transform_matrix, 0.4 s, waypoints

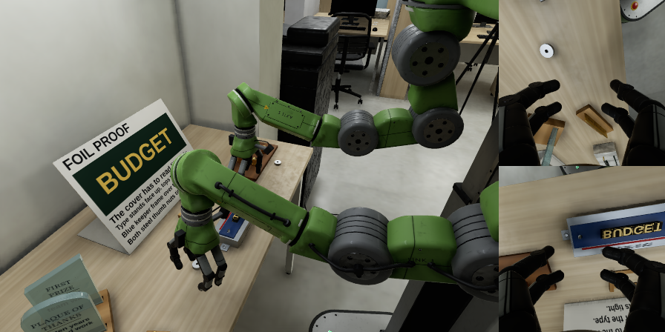R 474 -270 910, 0 1 -100, 44 90 1, 67, tips 18 -47 146, 18 36 138, -18 35 137, -18 -35 137. L 559 84 911, 8 12 -99, -77 63 1, 70, tips 18 48 147, 18 -38 140, -18 -38 140, -18 38 140. Base. Camera 415 487 1478, 5 -82 -57, -100 -6 -1
right matrix: -0.897 0.441 -0.001 0.474 0.441 0.897 0.009 -0.270 0.005 0.008 -1.000 0.910; gripper: 0.067; thumb: 0.018 -0.047 0.146; index: 0.018 0.036 0.138; middle: -0.018 0.035 0.137; ring: -0.018 -0.035 0.137
left matrix: -0.628 -0.773 0.085 0.559 -0.764 0.634 0.120 0.084 -0.147 0.011 -0.989 0.911; gripper: 0.070; thumb: 0.018 0.048 0.147; index: 0.018 -0.038 0.140; middle: -0.018 -0.038 0.140; ring: -0.018 0.038 0.140
base: 0.000 0.000 0.000

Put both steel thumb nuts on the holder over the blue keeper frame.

right matrix: -0.953 -0.304 -0.003 0.452 -0.304 0.953 0.005 -0.310 0.002 0.006 -1.000 0.899; gripper: 0.043; thumb: 0.018 -0.030 0.131; index: 0.018 0.028 0.131; middle: -0.018 0.027 0.131; ring: -0.018 -0.027 0.131
left matrix: -0.358 -0.934 0.001 0.587 -0.934 0.358 0.007 0.025 -0.007 0.002 -1.000 0.852; gripper: 0.045; thumb: 0.018 0.032 0.132; index: 0.018 -0.028 0.131; middle: -0.018 -0.028 0.131; ring: -0.018 0.028 0.131
